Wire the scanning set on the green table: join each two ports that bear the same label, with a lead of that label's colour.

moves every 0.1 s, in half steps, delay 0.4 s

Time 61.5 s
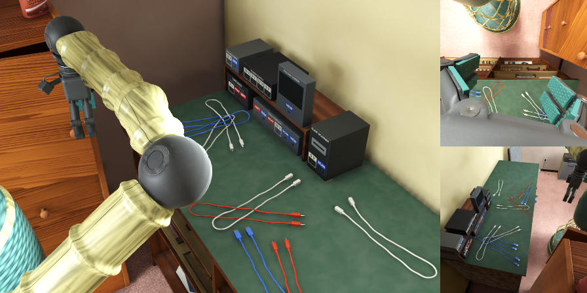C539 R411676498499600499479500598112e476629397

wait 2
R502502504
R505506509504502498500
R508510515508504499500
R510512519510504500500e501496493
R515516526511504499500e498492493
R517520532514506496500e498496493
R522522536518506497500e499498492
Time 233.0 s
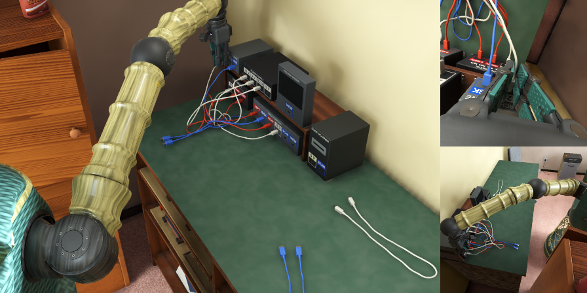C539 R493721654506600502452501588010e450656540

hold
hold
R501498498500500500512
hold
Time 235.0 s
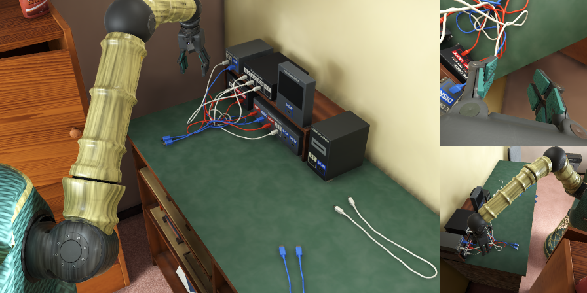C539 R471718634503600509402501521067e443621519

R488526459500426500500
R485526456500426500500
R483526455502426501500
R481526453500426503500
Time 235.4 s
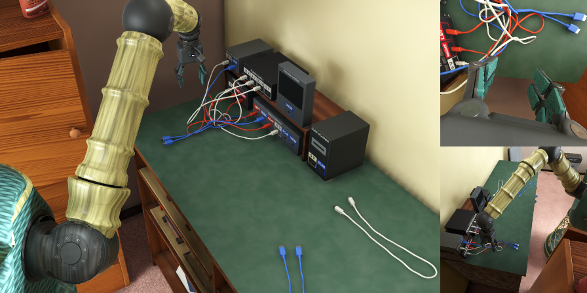C539 R468725623497599509409501458067e458616509

R480526452499428502500
R480530449500428500500
R477530447500428500500
R478530442499428502500
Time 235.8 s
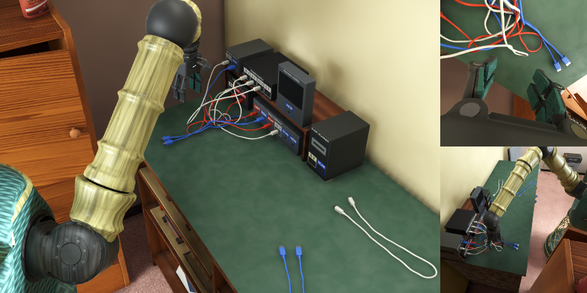C539 R464731613491599506447501415067e472617503

R476530441499430502500
R476530438499434502500
R476526441499446502500
R480522452499464502500
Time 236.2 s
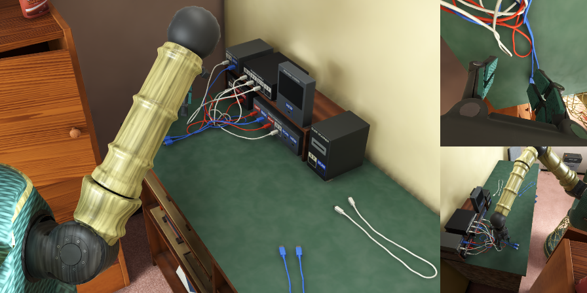C539 R459738601489599500500500400067e483620498

R487514469500480500500
R493506486
hold
hold
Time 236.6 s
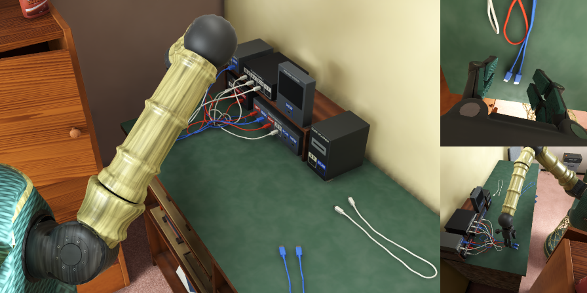C539 R455744590489599496538500407067e489622494

hold
hold
R491504508518502497469
R480508517538504492500
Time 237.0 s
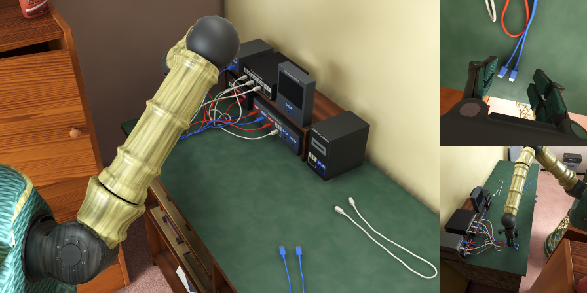C539 R454745587490599495543500410067e491622493

R476506519549504488500
R475508518551504488500
R481514513540502492500
R488518508524500496500
